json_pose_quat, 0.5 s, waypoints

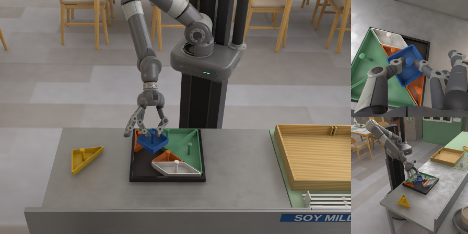R 533 -1 132, 59 34 -73, 57 -82 8, 10, tips 0 -19 176, 30 103 172, 0 15 178, -30 104 171. Base. Camera 1762 596 1301, -73 -29 -62, -40 92 3
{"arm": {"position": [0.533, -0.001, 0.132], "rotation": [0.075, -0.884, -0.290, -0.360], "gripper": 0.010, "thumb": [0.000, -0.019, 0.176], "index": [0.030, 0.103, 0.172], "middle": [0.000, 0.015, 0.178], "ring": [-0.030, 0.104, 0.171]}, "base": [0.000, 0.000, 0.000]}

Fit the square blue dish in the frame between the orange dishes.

{"arm": {"position": [0.532, -0.009, 0.106], "rotation": [0.076, -0.883, -0.293, -0.358], "gripper": 0.000, "thumb": [0.000, -0.014, 0.175], "index": [0.030, 0.104, 0.172], "middle": [0.000, 0.007, 0.175], "ring": [-0.030, 0.103, 0.172]}}
